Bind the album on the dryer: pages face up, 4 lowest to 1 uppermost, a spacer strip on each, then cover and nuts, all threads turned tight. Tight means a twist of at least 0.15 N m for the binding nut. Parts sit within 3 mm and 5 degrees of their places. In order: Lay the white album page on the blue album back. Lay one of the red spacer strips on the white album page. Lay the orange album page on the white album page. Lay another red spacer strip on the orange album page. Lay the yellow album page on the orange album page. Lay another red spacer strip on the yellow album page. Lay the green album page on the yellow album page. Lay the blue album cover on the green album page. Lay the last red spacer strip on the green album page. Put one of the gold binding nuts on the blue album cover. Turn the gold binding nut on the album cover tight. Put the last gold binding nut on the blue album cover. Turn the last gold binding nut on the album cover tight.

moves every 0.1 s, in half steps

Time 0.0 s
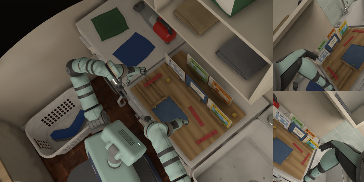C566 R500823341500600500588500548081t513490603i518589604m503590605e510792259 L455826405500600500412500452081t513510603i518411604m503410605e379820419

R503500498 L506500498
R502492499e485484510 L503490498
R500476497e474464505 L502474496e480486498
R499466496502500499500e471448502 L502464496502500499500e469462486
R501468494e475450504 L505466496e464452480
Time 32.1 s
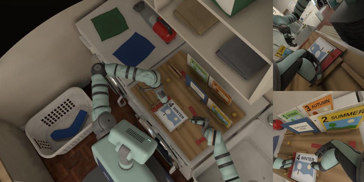C566 R523879366418537544556571543022t512522604i517556605m503557605e562854260 L484898396500600500439500579000t514467590i517458591m505464558e402848425

hold
hold
R511488501503500495500 L502494496
R525472509509500488500 L502484496
R539452518515500480500 L500470497
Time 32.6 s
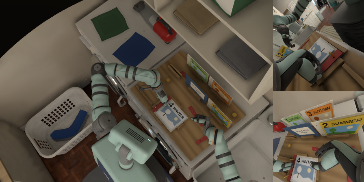C566 R527874368421541546560565546022t512522604i517556605m503557605e562852260 L484896396500600500438500579000t514467590i517458591m505463558e402847425

R554436526521500476500 L497460500i500501499
R566436532525500470500 L489460511500494500500t500503500i499497500m500500501
R575446538525500467500 L481466525500488500500t499510501i498488501m500500503
R582468543524500469500 L469474542501482502500t500514501i498483500m500500504
R589488545525502470500 L459480555501476502500t500513501i498485500
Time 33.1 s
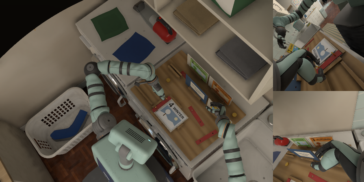C566 R547861379433550555574534558022t512522604i517556605m503557605e562847264 L478886404500600500430500572011t514477591i515445592m505464561e395840423

R593498547527502469500 L457482559498474501500t500507501m500500502
R591502545525502467500 L459484558498474501500t500502500i500497500
R582504540522502473500 L464486551500478500500
R569506532518500478500 L472488539501482502500
R547506521513500485500 L481492525501488502500
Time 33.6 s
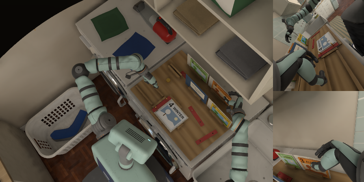C566 R569861391446553565578503562022t512522604i517556605m503557605e561852272 L468882419500600500417500556017t514481591i514439592m505464562e382831417

R527504512510502490500 L488496514500494500500
R514502504 L495498507500496500500
R507502499503502498500 L498500501
R503502498
hold
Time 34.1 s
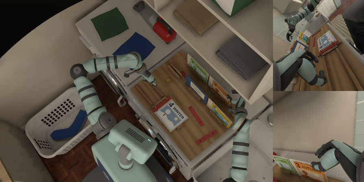C566 R572861392449553568579498561022t512522604i517556605m503557605e560853274 L467882421500600500416500553017t514481591i514439592m505464562e380830416

hold
R500510497
R500518497
R500526497
R499532496
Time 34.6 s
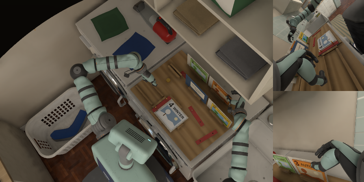C566 R572866393449553568579498561022t512522604i517556605m503557605e560855274 L467882421500600500416500554017t514481591i514439592m505464562e380830416

R499534496500498500500
R500532497t500502500i500498500m500497500
R500522497t500504500i500496500m500495500
R500510497t500504500m500495500
Rt500504500i500496500m500495500
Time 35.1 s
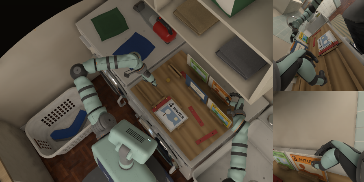C566 R572871393448553567579498562015t513525604i517553605m503552605e560859274 L467882421500600500416500554017t514481591i514439592m505464562e380830416

Rt500504500i500496500m500495500
Ri500496500m500495500
Rt500504500i500495500m500495500
Rt500504500i500495500m500495500
Rt500504500i500495500m500495500
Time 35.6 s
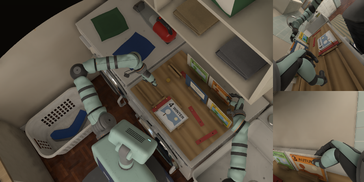C566 R572871393448553567579498562004t513530605i517546606m503546606e560859274 L467882421500600500416500554017t514481591i514439592m505464562e380830416

Rt500499500i500495500m500500499
Rt501510496i500494497m500496497
R499496496t502522491i499488494m501493496
R499486496t504530485i499484490m501490495
R502472496t504528486
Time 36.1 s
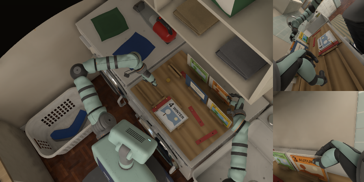C566 R572869393448553567579498562000t513532604i517544605m504545605e560858274 L467882421500600500416500554017t514481591i514439592m505464562e380830416

R500458497i500483491
R496444495500500503500m500490495
R494434492498500504500
R487422490497500505500
R481414489493500508500
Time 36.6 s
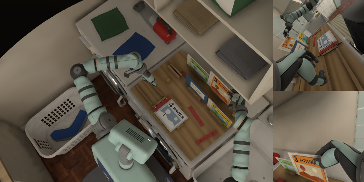C566 R569851392447553566579502562000t513532604i516545605m502544605e561848274 L467882421500600500416500554017t514481591i514439592m505464562e380830416

R475410487491500512500
R468414485488500514500
R460430478485500520500
R452450471481500525500
R442474469476500531500
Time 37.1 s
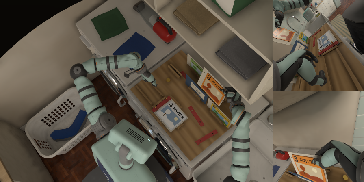C566 R558832387437552559576526559000t513532604i516545605m502544604e559833275 L467882421500600500416500554017t514481591i514439592m505464562e380830416

R440496469472500535500t502526487i500482491m502492496
R441514470470500536500
R439528471470500536500
R443538473468500538500
R447548475470500539500
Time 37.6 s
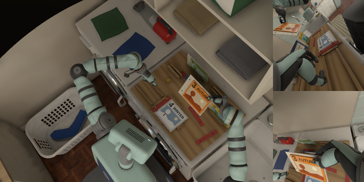C566 R541838379421542546561566545000t513532604i518545605m504545605e559830274 L467882421500600500416500554017t514481591i514439592m505464562e380830416

R447552478470500539500
R449552477468500538500
R449552477470500536500
R447552478473500537500
R454554483475500533500
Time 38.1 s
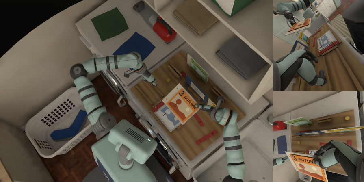C566 R526852374410524537533592522000t513532604i518545605m504545605e560837276 L467882421500600500416500554017t514481591i514439592m505464562e380830416

R463556488478500527500
R471558495482500522500
R476558499486500518500
R478560502490500516500
R480560503488500514500
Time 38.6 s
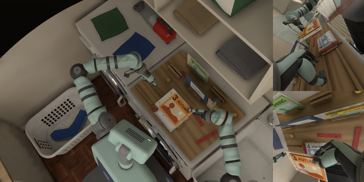C566 R519868374407512535515599507000t513532604i518545605m504545605e559848279 L467882421500600500416500554017t514481591i514439592m505464562e380830416

R480558503488500514500
R481558502490500513500
R484550502491500512500
R486540501492500509500
R489530499495502507500
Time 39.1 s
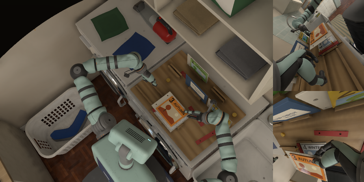C566 R514881376406505534504600498000t513532604i518545605m504545605e557857283 L467882421500600500416500554017t514481591i514439592m505464562e380830416

R493520498498502504500
R496510498498500501500
R498506497498500501500
hold
hold
hold
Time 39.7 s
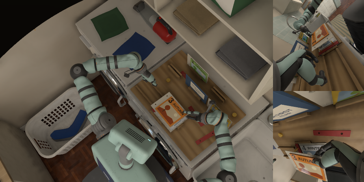C566 R513883376406504534503600496000t513532604i518545605m504545605e557859284 L467882421500600500416500554017t514481591i514439592m505464562e380830416

R500506497
R500510497500498500500
R499514496499496498500
R499518496499496498500
R500516497
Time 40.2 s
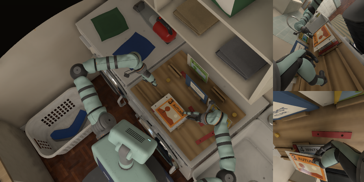C566 R513886376405505532504600496000t513532604i518545605m504545605e556860285 L467882421500600500416500554017t514481591i514439592m505464562e380830416

R500510497500498500500
hold
R499504496499500498500
R499506496497500500500
R500508497497500500500
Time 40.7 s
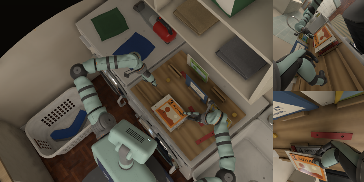C566 R513888376405506531504600494000t513532604i518545605m504545605e556860285 L467882421500600500416500554017t514481591i514439592m505464562e380830416

R499510498498500497500
R498510497496500495500
R499508496
R500506497497500500500
R500504497
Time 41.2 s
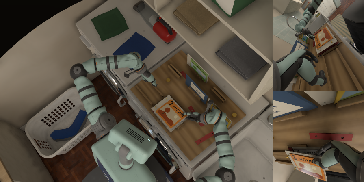C566 R513890376405509531506599491000t513532604i518545605m504545605e556860286 L467882421500600500416500554017t514481591i514439592m505464562e380830416

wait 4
R499500496
R498500497
Rt503526487m500490495
R499500496
hold
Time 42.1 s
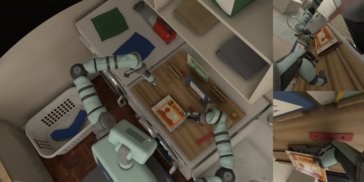C566 R513890376405509531506599491000t513532604i518545605m503545605e556860287 L467882421500600500416500554017t514481591i514439592m505464562e380830416

hold
R500500497499500496500
R500500497496500488500
R499500496494500479500
R499500496491500472500t502520491i498486494m501492496
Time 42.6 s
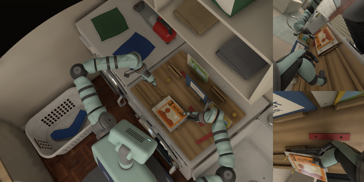C566 R513891376407521530518598487000t513532604i518545605m503545605e556856287 L467882421500600500416500554017t514481591i514439592m505464562e380830416

R498500497490500467500t501507498i499495498m500497499
R498500497490500467500t500499500i500501500m499500500
R498502497488500466500t500499500i500501500m499501500
R498502497488500466500t500498499i500501499m500502499 L503500495500498500500
R498502497490500467500t500498500i500502499m500502499 L510502490500494500500
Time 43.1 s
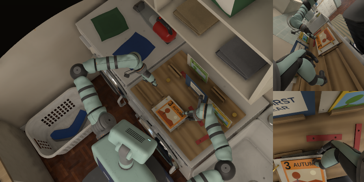C566 R513892376419552527547585477005t513530604i518547605m503548606e554844293 L467882421500600500415500552017t514481591i514439592m505464562e380830416

R498502497491500469500t500494500i500506499m500507499 L521504481500490500500
R499502496493500478500t500491500i500509500m501510499 L539508469501482502500
R502502496496500488500t500494501i499507501m501507500 L557514456501474502500
R508504494t500498501i499503501m501504500 L574518445500466500500
R512504493500498497500m500500501 L585520436500460500500e553530525
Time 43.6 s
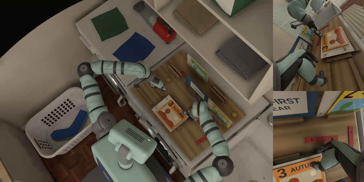C566 R514893376427564524559577474022t513522605i518556605m504557605e552838296 L481886411499600500405499531017t514481591i514439592m505464562e388835420

R515504490t500501500m500499500 L588522431500456500500
R517504489503500500500 L588522431500456500500
R519504488504498499500 L590522430502456499500
R522498483509496498500t500499500i500501500m499500500 L590522430500454497500
R531484468519494498500m500501500 L590522430500454497500
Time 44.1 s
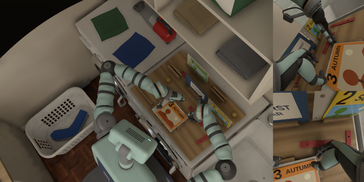C566 R520893373427564525561577480021t513523605i518556605m503556605e554838292 L506892393499600499401499489017t514481591i514439592m505464562e417845426

R540466451529490498500 L588522431502456499500
R547452437539488498500 L583520435502458499500
R552444431546486497500 L576520441502460499500
R556440428547484499500m500499500 L561516452500468500500
R554440430547484499500 L546512464500476500500
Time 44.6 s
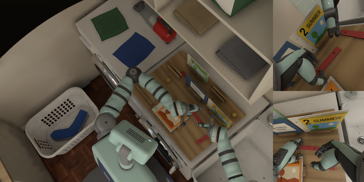C566 R534878356425553540563575518022t513522605i518556605m504557605e562838261 L526896378499600499411499455017t514481591i514439592m505464562e449849417

R554442432547484499500 L527510476502484499500
R550446438543484499500 L514506486502492499500
R539460452533488500500 L507502492500496500500
R525474467523492500500 L503502495
R515488483
